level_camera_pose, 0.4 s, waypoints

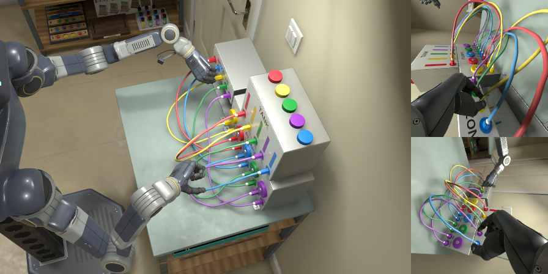R 53 1063 455, 74 67 3, -4 0 100, 18, tips 15 24 124, 15 70 125, 6 44 74, -10 40 66, -21 39 60. L 101 1183 940, 68 70 21, -29 0 96, 0, tips 16 -38 124, 17 -56 125, 7 -45 64, -10 -41 57, -22 -42 52. Base. Camera 2194, 5 87 50, 100 -6 0
R513766364574567503496500600018t500500500i500500500m500500500r500500500l500500500 L525796485568570521471500596000t500500500i500500500m500500500r500500500l500500500 B500500500

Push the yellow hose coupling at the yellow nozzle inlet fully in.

Rr500499499 L529795487569569521471500596000t503469485i505529485m500500499r500499499
